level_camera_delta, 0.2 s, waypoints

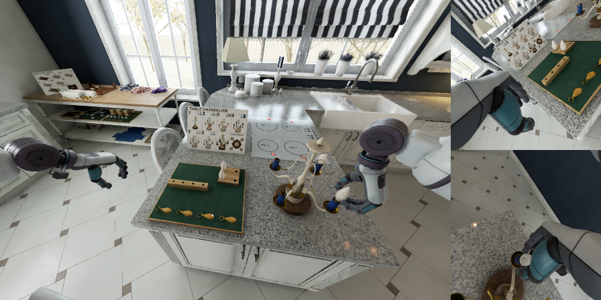R 434 471 320, -15 91 39, 33 42 -85, 32, tips 22 32 153, 30 84 155, 6 84 155. L -463 497 408, 0 100 0, -47 0 -89, 40, tips 22 -28 153, 30 -89 155, 6 -88 155. Base. Head 13 40. Camera 695, 0 64 77, 100 0 0

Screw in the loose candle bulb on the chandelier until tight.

R500500500500500500482t501510498i500492498m500496499 L500500500500500500501t500500500i500500500m500500500 B500500500 E499500
